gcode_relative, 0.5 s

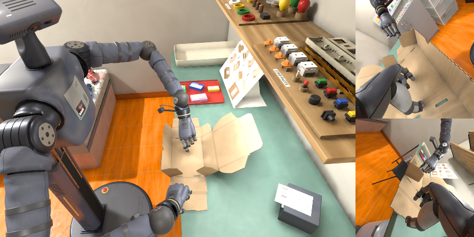R 456 -247 894, 36 14 -92, 6 98 17, 29, tips 16 17 124, 16 77 125, 6 43 73, -10 40 65, -22 39 59. L 501 49 867, 19 -1 -98, 6 100 0, 38, tips 13 -10 124, 14 -82 125, 6 -44 73, -10 -41 65, -22 -39 59. Base. Camera 449 -629 1664, 2 74 -68, 100 -6 -4

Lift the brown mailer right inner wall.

T1 G91 G1 X-78.0 Y-24.9 Z-20.5 A4.2 B-0.9 C0.3 S36.9
T1 M100 (thumb) -1.1 -8.9 0.7
T1 M100 (index) -1.1 8.6 0.7
T1 M100 (middle) 0.0 0.0 2.0
T1 M100 (ring) 0.0 -0.1 1.1
T1 M100 (little) -0.5 0.0 0.9
T2 G91 G1 X0.0 Y0.0 Z0.0 A0.0 B0.0 C0.0 S35.7
